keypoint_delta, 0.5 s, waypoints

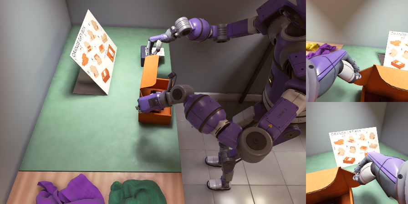R 31 774 953, -31 81 -50, -83 3 56, 0, tips 15 40 124, 22 51 125, 4 53 125, -13 52 122. L 3 774 639, -20 81 55, 92 -2 38, 0, tips 15 -39 124, 21 -50 125, 3 -51 125, -13 -50 122. Base. Camera 1773, 5 77 64, 100 -6 0

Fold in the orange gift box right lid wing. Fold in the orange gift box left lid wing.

R524499471468499518478501528t505532482i497482491m501491495r501494497 L530499523463498488471501477t505468483i498520490m502510494r501505498 B500500500
